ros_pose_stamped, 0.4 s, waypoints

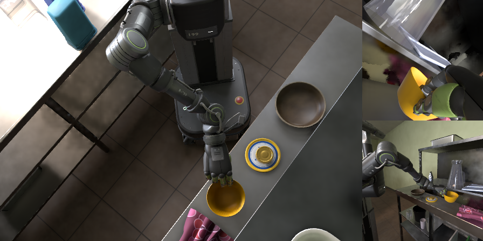R 604 8 101, 42 0 -91, 91 0 42, 0, tips 16 45 113, 26 65 113, 7 59 114, -12 46 59, -25 44 54. Camera 828 -3 1345, -33 -8 -94, 11 99 -12
pose: {position: {x: 0.6045, y: 0.0081, z: 0.1011}, orientation: {x: 0.690, y: 0.690, z: 0.154, w: 0.154}}
gripper: {position: 0.0003}
thumb: {thumb_x: 0.0162, thumb_y: 0.0453, thumb_z: 0.1129}
index: {index_x: 0.0257, index_y: 0.0649, index_z: 0.1128}
middle: {middle_x: 0.0068, middle_y: 0.0588, middle_z: 0.1141}
ring: {ring_x: -0.0122, ring_y: 0.0463, ring_z: 0.0595}
little: {little_x: -0.0253, little_y: 0.0440, little_z: 0.0542}

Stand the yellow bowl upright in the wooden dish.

pose: {position: {x: 0.5998, y: 0.0130, z: 0.1022}, orientation: {x: 0.687, y: 0.693, z: 0.155, w: 0.153}}
gripper: {position: 0.0000}
thumb: {thumb_x: 0.0173, thumb_y: 0.0538, thumb_z: 0.1103}
index: {index_x: 0.0255, index_y: 0.0627, index_z: 0.1124}
middle: {middle_x: 0.0062, middle_y: 0.0540, middle_z: 0.1122}
ring: {ring_x: -0.0122, ring_y: 0.0463, ring_z: 0.0572}
little: {little_x: -0.0253, little_y: 0.0440, little_z: 0.0518}
